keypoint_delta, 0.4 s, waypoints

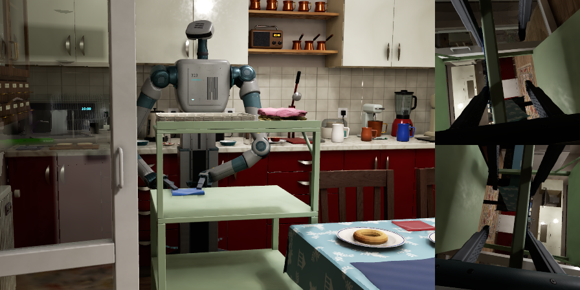R -205 536 2332, 54 16 -83, 3 -99 -17, 80. L -88 535 2348, -12 17 -98, -3 98 17, 80. Base. Camera 1301, 0 12 99, 100 -1 0

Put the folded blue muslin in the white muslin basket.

R489499548501495501501504502 L488499556501496500500505501 B500500500
